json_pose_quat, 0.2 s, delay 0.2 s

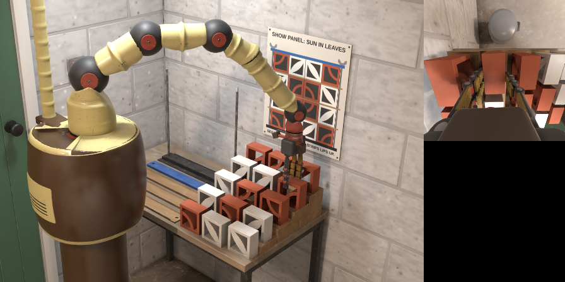R 650 -371 186, -1 -1 -100, -99 -11 1, 48. Base. Camera -917 -1638 1255, 61 67 -41, 74 -67 1
{"arm": {"position": [0.650, -0.371, 0.186], "rotation": [0.005, 0.747, -0.665, 0.000], "gripper": 0.048}, "base": [0.000, 0.000, 0.000]}

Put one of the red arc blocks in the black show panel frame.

{"arm": {"position": [0.646, -0.371, 0.252], "rotation": [0.005, 0.744, -0.669, 0.002], "gripper": 0.038}}
